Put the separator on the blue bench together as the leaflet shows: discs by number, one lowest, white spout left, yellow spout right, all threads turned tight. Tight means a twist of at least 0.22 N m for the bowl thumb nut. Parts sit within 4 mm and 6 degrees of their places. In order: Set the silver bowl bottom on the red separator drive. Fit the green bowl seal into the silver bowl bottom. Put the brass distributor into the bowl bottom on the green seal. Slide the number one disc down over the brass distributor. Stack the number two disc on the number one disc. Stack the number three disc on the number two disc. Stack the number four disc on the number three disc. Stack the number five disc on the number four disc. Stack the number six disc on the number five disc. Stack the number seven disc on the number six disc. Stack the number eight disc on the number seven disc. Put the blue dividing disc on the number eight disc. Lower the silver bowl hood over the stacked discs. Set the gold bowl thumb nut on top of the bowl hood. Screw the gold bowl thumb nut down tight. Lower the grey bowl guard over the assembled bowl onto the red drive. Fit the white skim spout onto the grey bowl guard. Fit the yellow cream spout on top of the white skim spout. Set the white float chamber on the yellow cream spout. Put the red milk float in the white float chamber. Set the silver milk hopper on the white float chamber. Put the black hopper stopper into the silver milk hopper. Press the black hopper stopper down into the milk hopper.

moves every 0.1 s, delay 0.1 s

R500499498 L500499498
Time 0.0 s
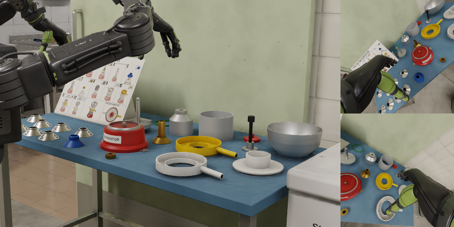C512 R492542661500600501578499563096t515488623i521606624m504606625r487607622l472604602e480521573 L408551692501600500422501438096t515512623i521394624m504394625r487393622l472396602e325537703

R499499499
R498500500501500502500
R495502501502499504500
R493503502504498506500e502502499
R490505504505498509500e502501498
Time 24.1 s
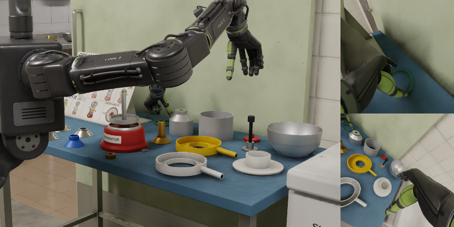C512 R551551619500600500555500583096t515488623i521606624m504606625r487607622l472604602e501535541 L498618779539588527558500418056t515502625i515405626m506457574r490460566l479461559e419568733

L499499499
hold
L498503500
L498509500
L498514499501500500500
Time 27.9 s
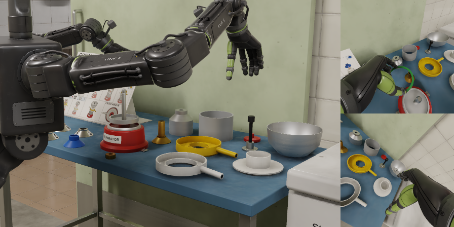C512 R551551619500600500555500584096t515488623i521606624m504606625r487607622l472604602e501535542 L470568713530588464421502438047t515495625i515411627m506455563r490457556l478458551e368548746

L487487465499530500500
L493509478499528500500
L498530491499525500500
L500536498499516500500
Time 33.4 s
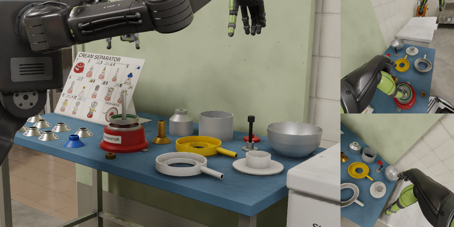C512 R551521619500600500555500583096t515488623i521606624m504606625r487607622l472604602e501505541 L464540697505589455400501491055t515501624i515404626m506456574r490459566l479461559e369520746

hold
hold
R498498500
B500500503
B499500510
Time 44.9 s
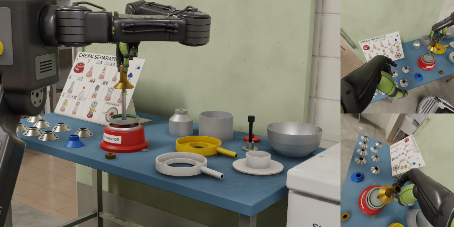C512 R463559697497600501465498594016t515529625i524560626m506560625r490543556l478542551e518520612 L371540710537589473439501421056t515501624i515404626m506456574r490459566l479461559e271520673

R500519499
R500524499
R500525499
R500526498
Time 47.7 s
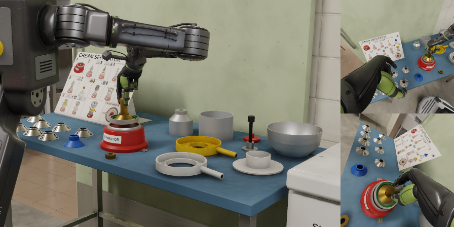C512 R464587697497600501465498594020t514527625i524562626m506561625r490543556l478542551e518530612 L371539710537589473439501421044t515495622i515415619m506456574r490459566l479461559e271520674

R500488499t501491499i500512499m500511500r500499502l500498504e501494500 L501518519500498500500t501490486i500503493
R500476500t501495499i500508499r500498506l500499503e501490501 L502532529500497500500t500496492i500501498
R501466500500499500500t500499500r500499504l501499505e502486499 L503539536500496500500t499500499i500500499
R506467499500497500500l501499504 L503543539500496500500t500498500i501503498m500500499r500500499l500500499
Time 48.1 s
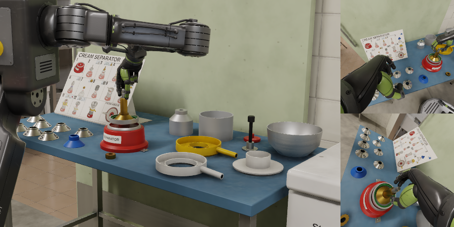C512 R464579697497600501465498594039t515519624i524574625m506572625r490541560l478540554e518527612 L372548720538589474442501418030t516485608i516422609m506456574r490459566l479461559e273522676

R514475498500494500500r500499503l501499504 L503544539500496499500t500499499i500499500m501500500r500501500l500501500
R531483497500492500500 L503544539501496499500t500496497i500502499m500500499r500500499l500500499
R545489497500490499500r500499503 L503543540501495500500t500501500i500501500m500500501r500500501l500500501
R553493496499489499500r500500502 L503544540501495500500t500497499i500504499m500500499r500500499l500500499
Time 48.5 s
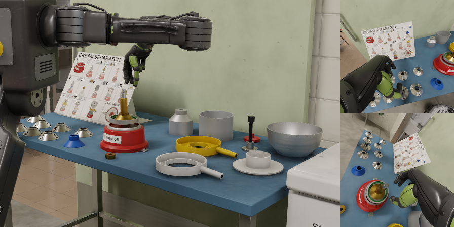C512 R473569697497600501456498590038t515520624i524574625m506573625r490540564l479539559e519523608 L373568738540589476447501415027t516482607i516424607m506456573r490460565l478461559e279529682

R556493496499488499500 L504544540501496500500t501501499i500499500m500500501r500500501l501500501e524517516
R557492496500487499500r500501501 L503544540500496500500e528518517
R554492496500487499500 L503544539500495500500t500501500e530521515
R546494496500489499500 L502549533501495499500e530524512
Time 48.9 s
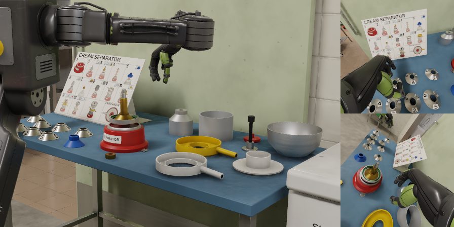C512 R498566695498600500441499580038t515520624i524574625m506573625r490540565l479539559e520522603 L375588756541589478452500412027t517483606i516424607m506456574r490460566l479461560e290537689

R536496497501491498500 L501552525501495499500
R520502498500494498500 L500551513501496500500
R507507498500496499500 L500546504501496500500
R500506499 L499532500
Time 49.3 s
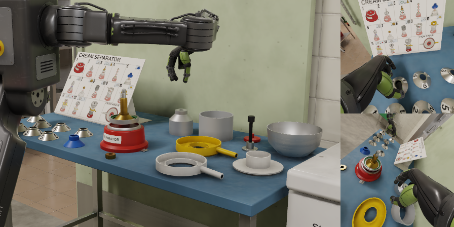C512 R511567695500600500432500573038t515520624i524574625m506573625r490540566l479539559e519522605 L375610765542589481457501410027t516483607i516424607m506456574r490460566l479461560e301548692

R498503499 L499518499
L500508499
L499503499
hold
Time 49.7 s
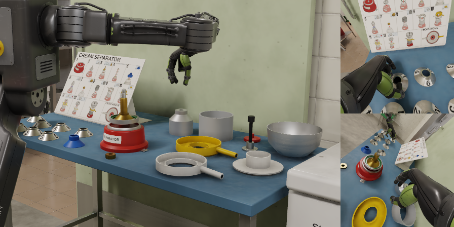C512 R511568694500600500431500572038t515520624i524574625m506573625r490540566l479539559e519523605 L375618765542589482459501409027t516483607i516424607m506456574r490460566l479461560e305554691

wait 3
R499498500
hold
hold
L499498499
hold
hold
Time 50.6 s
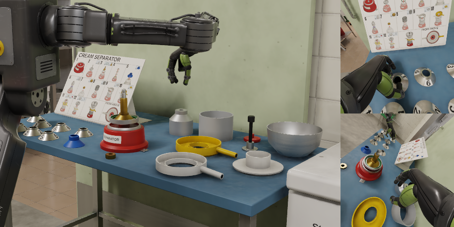C512 R511568695500600500431500572038t515520624i524574625m506573625r490540566l479539559e519523605 L375618765542589482459501409027t516483607i516424607m506456574r490460566l479461560e305554691

L498505500
L497512500
L498514499
L499511499
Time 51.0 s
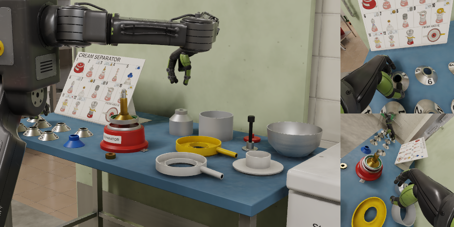C512 R511568695500600500431500572038t515520624i524574625m506573625r490540566l479539559e519523605 L375622765542589482459501409027t516483607i516424607m506456574r490460566l479461560e306555691

L499506499
hold
hold
Lt501494500i500505501
hold
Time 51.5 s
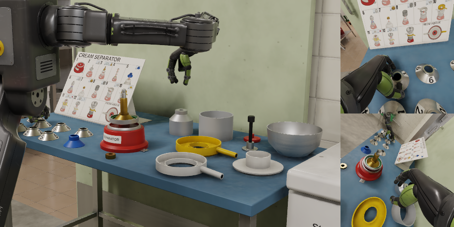C512 R511568695500600500431500572038t515520624i524574625m506573625r490540566l479539559e519523605 L375624765542589482459501409027t516483607i516424607m506456574r490460566l479461560e308557690

Li501505500
Li501505500
Li501505500
Li500505500
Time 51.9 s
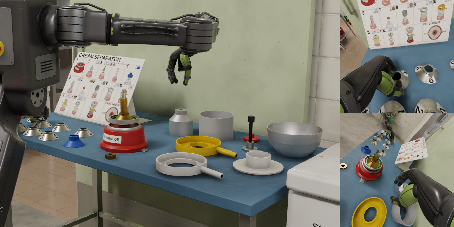C512 R511568695500600500431500572038t515520624i524574625m506573625r490540566l479539559e519523605 L375624765542589482459501409018t517477607i517430608m506456574r490460566l479461560e308557690

Lt500500499i500502499m500500499r500500499l500500499
Lt500496498i501504498m500500497r500500497l500500498
Lt500492497i501506497l500500497
Li501507497m500500497r500500497
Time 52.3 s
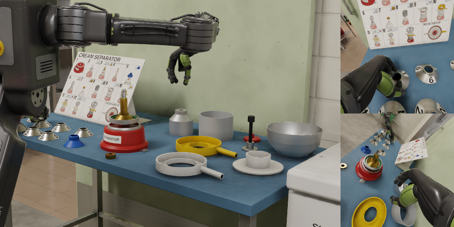C512 R511568695500600500431500572038t515520624i524574625m506573625r490540566l479539559e519523605 L375624765542589482459501409018t517478607i517432608m506456573r490460565l479461559e307557690

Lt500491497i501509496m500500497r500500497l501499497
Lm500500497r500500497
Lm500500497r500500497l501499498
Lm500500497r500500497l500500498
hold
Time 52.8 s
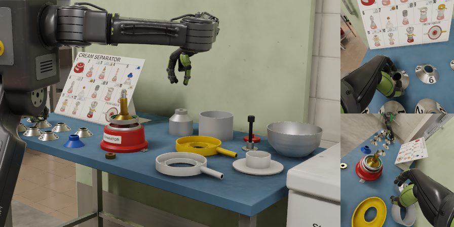C512 R511568695500600500431500572038t515520624i524574625m506573625r490540566l479539559e519523605 L375624765542589482459501409018t517477607i517431608m506456568r490460560l479460554e307557690

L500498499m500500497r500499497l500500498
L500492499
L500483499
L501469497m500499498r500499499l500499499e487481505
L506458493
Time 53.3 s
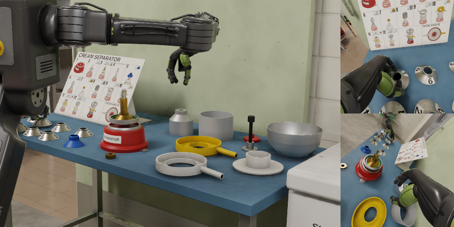C512 R511568695500600500431500572038t515520624i524574625m506573625r490540566l479539559e519523605 L375621765542589482459501409018t517477607i517431608m506456564r490459557l479460552e306555691

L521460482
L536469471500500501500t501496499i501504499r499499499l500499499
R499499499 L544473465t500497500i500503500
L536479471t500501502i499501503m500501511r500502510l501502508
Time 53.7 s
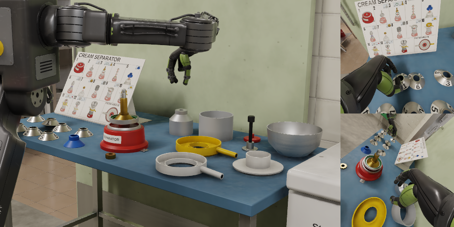C512 R511568695500600500431500572038t515520624i524574625m506573625r490540566l479539559e519523605 L384606758542589482458502409005t517468604i519440604m506455563r490458556l478459551e300546692

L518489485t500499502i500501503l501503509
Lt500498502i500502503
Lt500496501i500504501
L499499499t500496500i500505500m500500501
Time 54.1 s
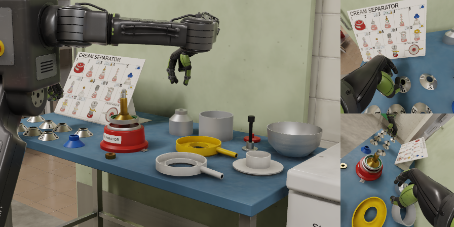C512 R511568695500600500431500572038t515520624i524574625m506573625r490540566l479539559e519523605 L394600750542589482458501409002t517466606i519442608m506456573r490460566l479461559e301544694

Lt500496500i501505500
Lt500503500i500497500
L499495500t499516500i498481500
L498490500t498518500i497477499
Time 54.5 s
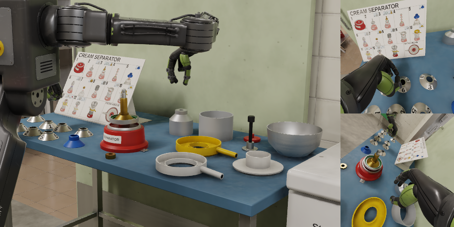C512 R511568695500600500431500572038t515520624i524574625m506573625r490540566l479539559e519523605 L394600750542589482458501409000t517463607i519446608m506457574r490460566l479461560e301544694

L493496505t499514500
L487509510t499507500
L481522517
L477530521
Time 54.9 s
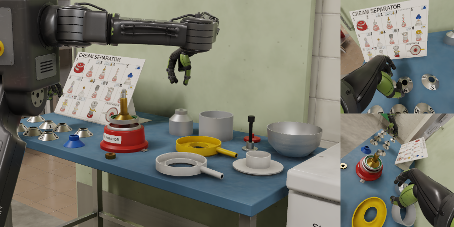C512 R511568695500600500431500572038t515520624i524574625m506573625r490540566l479539559e519523605 L391600753542589482458501409026t516482607i516424607m506456574r490460566l479461560e301544694

L479533519500500499500
L484530514
L490523507
L496515502
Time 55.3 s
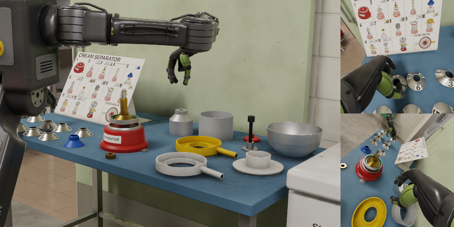C512 R511568695500600500431500572038t515520624i524574625m506573625r490540566l479539559e519523605 L383614761543589482459501409028t516483607i516423607m506456574r490460566l479461560e304551692

L499508500
hold
L500500499
hold
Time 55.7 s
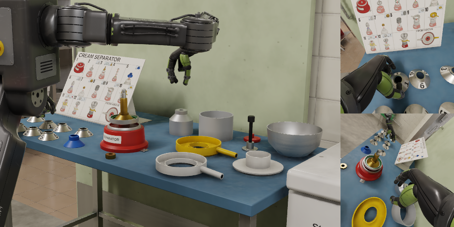C512 R511568695500600500431500572038t515520624i524574625m506573625r490540566l479539559e519523605 L382618762542589482459501409028t516483607i516423607m506456574r490460566l479461560e306553692

hold
hold
L499505499
L499512499
L499514498
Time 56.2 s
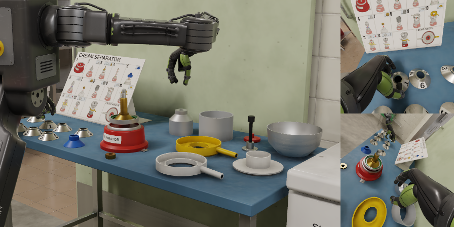C512 R511568695500600500431500572038t515520624i524574625m506573625r490540566l479539559e519523605 L382621762542589482459501409028t516483607i516423607m506456574r490460566l479461560e307554692

L499511499
L500506499
hold
hold
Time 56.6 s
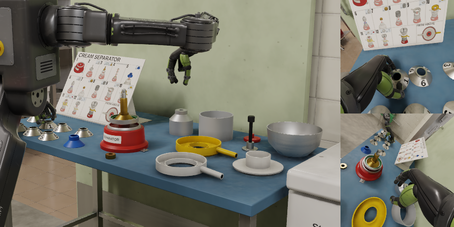C512 R511568695500600500431500572038t515520624i524574625m506573625r490540566l479539559e519523605 L382625762542589482459501409028t516483607i516423607m506456574r490460566l479461560e309557691

Lt501494499i500505500
hold
Li501505501
Li501505500
Li500505500
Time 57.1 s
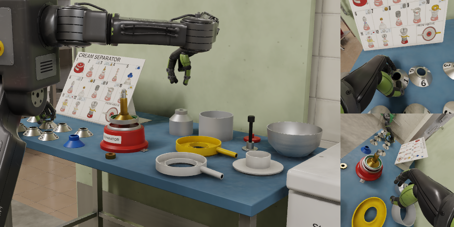C512 R511568695500600500431500572038t515520624i524574625m506573625r490540566l479539559e519523605 L382625762542589482459501409019t516477606i517429608m506456574r490460566l479461560e309557691

Li500505500
Lt500501500i500502499
Lt500497499i501504498m500500498r500500498l500499498
Lt500493498i501507497m500500497r500500497l501500497
Lm500500497r500500497l501500497
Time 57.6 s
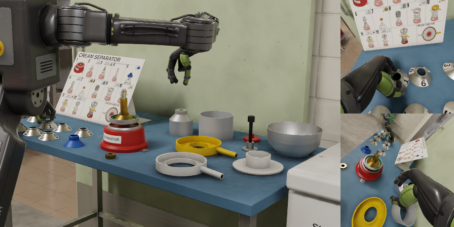C512 R511568695500600500431500572038t515520624i524574625m506573625r490540566l479539559e519523605 L382625762542589482459501409019t517478606i517432608m506456574r490460566l479461559e309557691

Li501508497m500500497r500500497l501500497
Lt500496498i501506498m500500497r500500497
Lt500497499i501505499m500500497r500500497l500500498
Lm500500497r500500497l500500498
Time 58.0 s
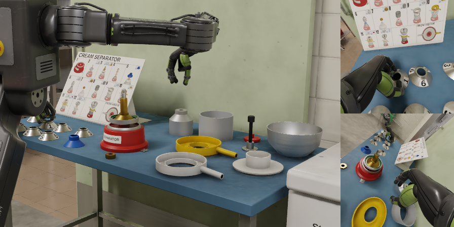C512 R511568695500600500431500572038t515520624i524574625m506573625r490540566l479539559e519523605 L382625762542589482459501409018t517477607i517431608m506456569r490460562l479461555e309557691

Lm500500497r500499498l500499498
L499498499
L499493499e498494503
L499484499m500499499r499499499l500499500
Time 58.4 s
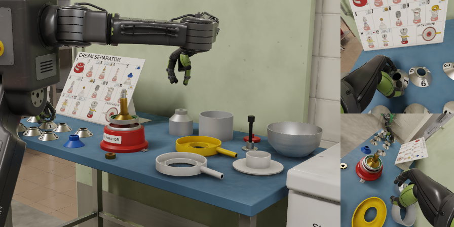C512 R511568695500600500431500572038t515520624i524574625m506573625r490540566l479539559e519523605 L382625762542589482459501409018t517477607i517431608m506456566r490460559l479460553e309557691

L501470498
L505460494
L518462484r500499500
L532468473
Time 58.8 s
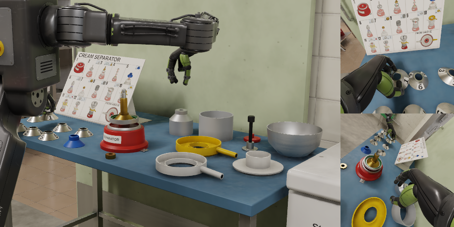C512 R511568695500600500431500572038t515520624i524574625m506573625r490540566l479539559e519523605 L383613761543589482459502409018t517477607i517431609m506455565r490459558l478459553e304550693

L540472466r500499499l500500499
L541473465t500496498i501506498
L542473465i501507497m500500499
L542473466500499500500t500495498r500499499l500500499
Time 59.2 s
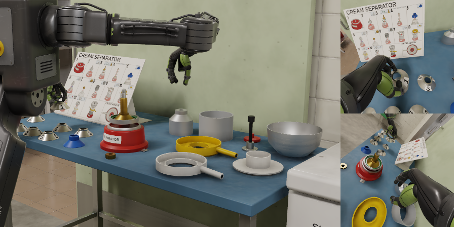C512 R511568695500600500431500572038t515520624i524574625m506573625r490540566l479539559e519523605 L400601748543589482458502409018t517477607i517431609m506455565r490458558l478459552e304545695

L542473466t500494497i501508496m500500498e522498509
L541474465499500500500t500493497i501509496r500499499
L541475465
L541474465
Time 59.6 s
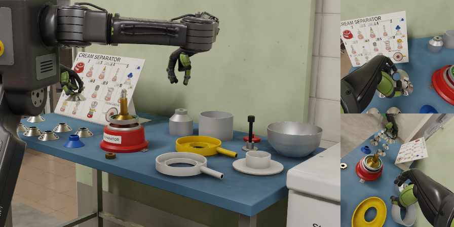C512 R511568695500600500431500572038t515520624i524574625m506573625r490540566l479539559e519523605 L419589733543589482459501409018t517477607i517431608m506455563r490457557l478459551e313545698

L541473466t500494497r500500499
L541474466i501508497e540493508
L541474465t499496498i501507498
L541474465t499497498i501505498
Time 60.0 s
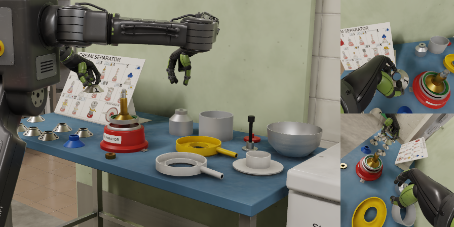C512 R511568695500600500431500572038t515520624i524574625m506573625r490540566l479539559e519523605 L438578718543588481458501409018t517477607i517431608m506455563r490457556l478459551e329544702

L541473465m500500501r500500501
L540475466m500500502l501500501
L535482469r500501501e541489495
L528493475500500499500r500501501
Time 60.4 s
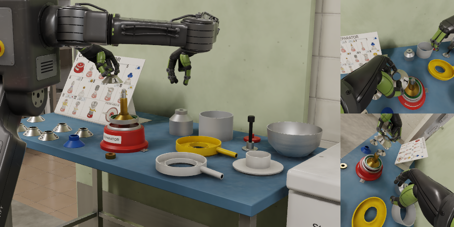C512 R511568695500600500431500572038t515520624i524574625m506573625r490540566l479539559e519523605 L456567703543588481458501409018t517477607i517431609m506455564r490457557l478459551e350540702

L516511486
L504526495
L498525499
L498516500
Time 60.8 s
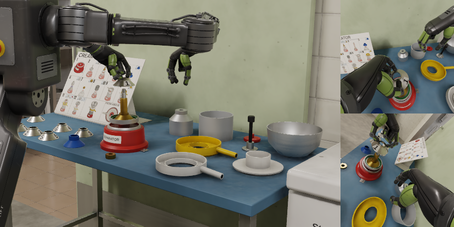C512 R511568695500600500431500572038t515520624i524574625m506573625r490540566l479539559e519523605 L465571696543588481458501409018t516477607i517431609m506455565r490458558l479459552e358542699

L499508500
L499503499
L499500499
hold
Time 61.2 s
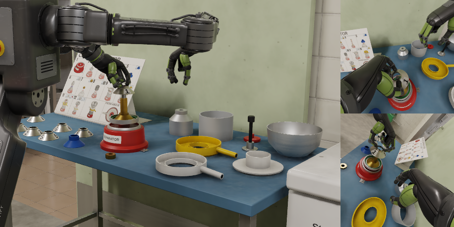C512 R511568695500600500431500572038t515520624i524574625m506573625r490540566l479539559e519523605 L465577696543588481458501409018t516477607i517431609m506455565r490458558l479459552e358545698

hold
hold
hold
L498504499
L498510499501500500500
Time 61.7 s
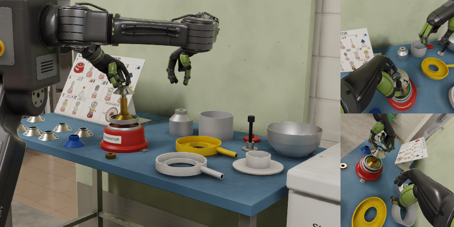C512 R511568695500600500431500572038t515520624i524574625m506573625r490540566l479539559e519523605 L465577696543588481458501409018t516477607i517431609m506455565r490458558l479459552e358545698

L498515499e500506498
L499518499e499508497
L499517500e499508497
L499515499
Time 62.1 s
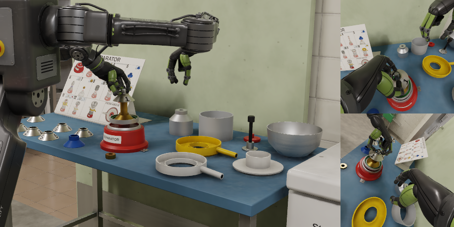C512 R511568695500600500431500572038t515520624i524574625m506573625r490540566l479539559e519523605 L464584696543588482458501409018t516477607i517431609m506455565r490458558l479459552e357548697

L498517499
L498521499
L498523500
L499521500
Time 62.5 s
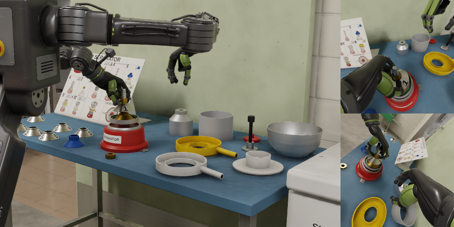C512 R511568695500600500431500572038t515520624i524574625m506573625r490540566l479539559e519523605 L464593696543588482458501409017t516476606i517431608m506455565r490458558l479459552e357552696

L499514500
L499508499
Le501499500
hold
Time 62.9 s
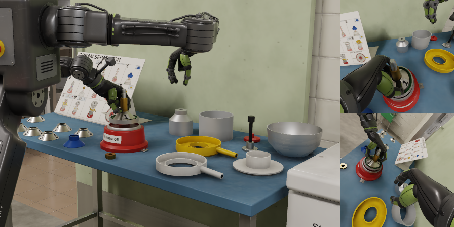C512 R511568695500600500431500572038t515520624i524574625m506573625r490540566l479539559e519523605 L464599696543588482458502409017t516476606i517431608m506455565r490458558l479459552e356556694

hold
hold
Lt500499499i500503499
L499497500t500501500i500501500
L499496500t500502500i500498500
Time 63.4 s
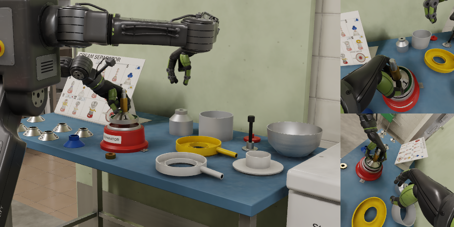C512 R511568695500600500431500572038t515520624i524574625m506573625r490540566l479539559e519523605 L464599696543588482458502409018t517476606i517431608m506455565r490458558l479459552e356556694

L499495499t500505501i500495500
L499492499t499504500i499494500m500501502r500500502l500501502
L498486499t500502500m500501505r500500503
L498472499i500498499m500500503r500500504l501502503
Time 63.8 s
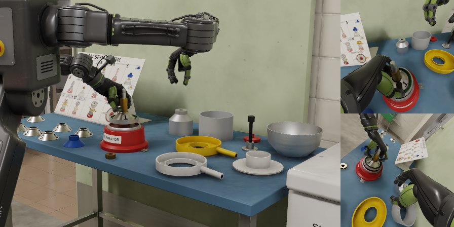C512 R511568695500600500431500572038t515520624i524574625m506573625r490540566l479539559e519523605 L464596696543588482458502409024t516481607i516426608m506456566r490458559l478459553e356555694

L499459499t500502500i500498499m500500503l501502503e503479509
L499454499m500500505e504475510
L497459500500501500500r500500502l500500502e502478508
L487477504500503500500l500500502e489487508
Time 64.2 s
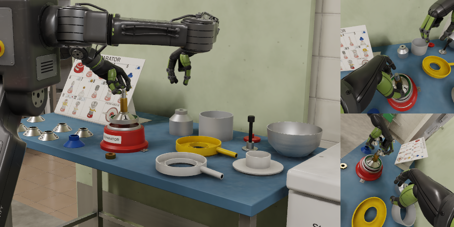C512 R511568695500600500431500572038t515520624i524574625m506573625r490540566l479539559e519523605 L464580696543588482458502409027t516483607i516424607m506456572r490458562l479462556e357547698

L475497510500505500500m500500502r500500502
L462511516500506500500l500500502
L453517520500507500500r500501501
L449521522500508500500e444503502
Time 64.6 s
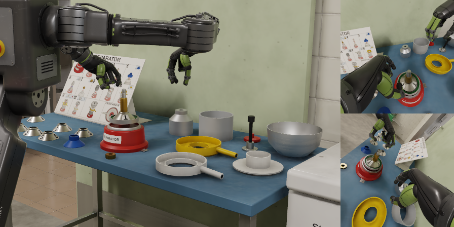C512 R511568695500600500431500572038t515520624i524574625m506573625r490540566l479539559e519523605 L452580701541589479451502413027t516483607i516424607m506456574r490458564l479462559e346545701

L448521522500509500500r500501501e445498499
L448521522500508500500e447496495
L448521521500508500500r500501501e451495492
L448521521500508500500e455491491
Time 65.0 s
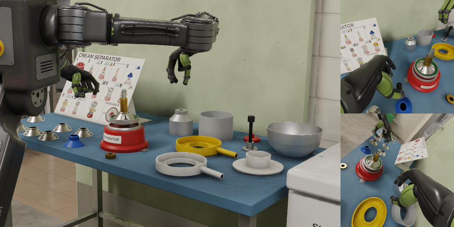C512 R511568695500600500431500572038t515520624i524574625m506573625r490540566l479539559e519523605 L429589711538589474441502419027t516483607i516424607m506456574r490459565l479461559e322545700

L448522522499508500500
L449520522500509500500
L448520522500509501500
L448520521500509500500
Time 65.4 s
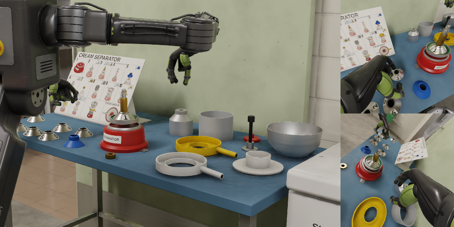C512 R511568695500600500431500572038t515520624i524574625m506573625r490540566l479539559e519523605 L406599721535589469432502427027t516483607i516424607m506456574r490460566l479461559e303541696

L449521521500509500500
L449521521500509500500
L451520520500508499500
L461520515500507499500
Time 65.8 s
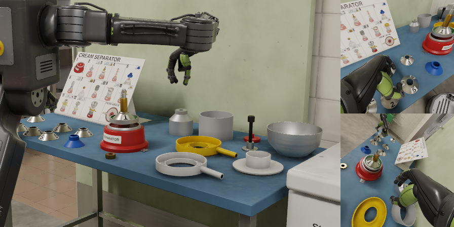C512 R511568695500600500431500572038t515520624i524574625m506573625r490540566l479539559e519523605 L383609731530589465424501436027t516483607i516424607m506456574r490460566l479461559e293543690

L472520510501506500500
L486517505501504500500
L496513501
L500507499
